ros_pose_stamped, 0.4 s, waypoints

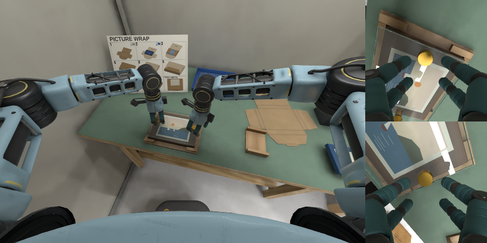R 445 -69 79, 0 0 -100, 78 -63 0, 42, tips 18 -30 131, 19 29 131, -19 29 131, -19 -29 131. L 501 113 78, 0 0 -100, 99 16 0, 42, tips 19 29 131, 19 -29 131, -19 -28 131, -19 28 131. Base. Head 0 55. Camera 128 0 582, 57 0 -82, 0 -100 0
right_pose: {position: {x: 0.4447, y: -0.0687, z: 0.0789}, orientation: {x: 0.901, y: 0.433, z: 0.001, w: 0.001}}
right_gripper: {position: 0.0425}
right_thumb: {thumb_x: 0.0185, thumb_y: -0.0296, thumb_z: 0.1315}
right_index: {index_x: 0.0186, index_y: 0.0291, index_z: 0.1308}
right_middle: {middle_x: -0.0186, middle_y: 0.0288, middle_z: 0.1310}
right_ring: {ring_x: -0.0186, ring_y: -0.0290, ring_z: 0.1308}
left_pose: {position: {x: 0.5010, y: 0.1129, z: 0.0779}, orientation: {x: -0.647, y: -0.762, z: 0.000, w: 0.001}}
left_gripper: {position: 0.0416}
left_thumb: {thumb_x: 0.0187, thumb_y: 0.0287, thumb_z: 0.1306}
left_index: {index_x: 0.0186, index_y: -0.0291, index_z: 0.1309}
left_middle: {middle_x: -0.0186, middle_y: -0.0283, middle_z: 0.1307}
left_ring: {ring_x: -0.0186, ring_y: 0.0282, ring_z: 0.1306}
base: {forward: 0.0000, left: 0.0000, turn_left: 0.000}
head: {pan: 0.001, tilt: 0.961}

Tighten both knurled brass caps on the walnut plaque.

right_pose: {position: {x: 0.4597, y: -0.1006, z: 0.1610}, orientation: {x: 0.927, y: 0.312, z: 0.209, w: -0.020}}
right_gripper: {position: 0.0429}
right_thumb: {thumb_x: 0.0182, thumb_y: -0.0298, thumb_z: 0.1314}
right_index: {index_x: 0.0186, index_y: 0.0294, index_z: 0.1308}
right_middle: {middle_x: -0.0186, middle_y: 0.0291, middle_z: 0.1309}
right_ring: {ring_x: -0.0186, ring_y: -0.0291, ring_z: 0.1307}
left_pose: {position: {x: 0.4982, y: 0.1516, z: 0.1535}, orientation: {x: -0.714, y: -0.666, z: -0.112, w: -0.185}}
left_gripper: {position: 0.0414}
left_thumb: {thumb_x: 0.0187, thumb_y: 0.0287, thumb_z: 0.1307}
left_index: {index_x: 0.0186, index_y: -0.0296, index_z: 0.1308}
left_middle: {middle_x: -0.0186, middle_y: -0.0282, middle_z: 0.1312}
left_ring: {ring_x: -0.0186, ring_y: 0.0280, ring_z: 0.1311}
head: {pan: 0.002, tilt: 0.959}
